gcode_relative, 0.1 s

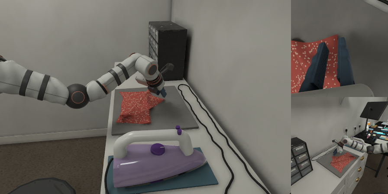R 608 -430 61, 59 1 -81, 0 -100 -2, 24. Camera -26 -838 459, 68 55 -48, 62 -78 -1

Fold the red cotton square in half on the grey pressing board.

G91 G1 X5.1 Y1.5 Z-7.2
